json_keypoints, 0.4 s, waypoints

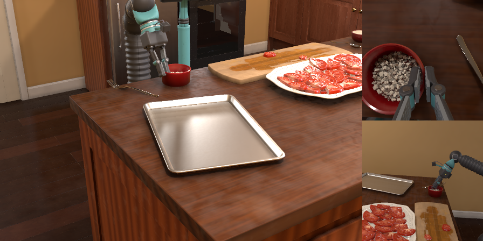R 403 207 957, 32 37 -87, 76 -65 0, 6. Camera 1744 610 1446, -87 -23 -43, -25 97 -1
{"arm": {"points": [365.4, 162.7, 1061.9, 393.3, 215.5, 957.0, 413.3, 198.3, 957.0]}}

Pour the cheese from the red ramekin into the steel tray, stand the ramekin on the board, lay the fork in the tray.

{"arm": {"points": [366.5, 163.7, 1067.8, 397.0, 214.2, 962.9, 412.2, 201.2, 962.9]}}
